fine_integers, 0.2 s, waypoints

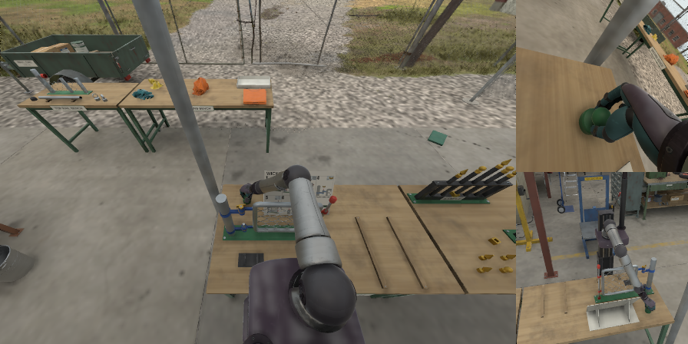R 630 233 820, 1 1 -100, 60 80 1, 25, tips 15 18 125, 24 57 126, 7 59 127, -10 41 66, -21 39 60. Base. Head 0 50. Camera 20 155 1814, 64 0 -77, 0 -100 0
62957,23349,82026,9964,29692,188,2528,1467,1793,12500,2395,5700,12584,670,5942,12706,-992,4058,6612,-2149,3907,5974,0,0,0,-9,8733

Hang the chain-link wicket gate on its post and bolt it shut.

62752,23218,81920,9985,29735,51,787,1662,4355,11896,2201,4651,12184,560,4588,12015,-992,4060,6369,-2098,3907,5729,-6,-10,-1,6,8743
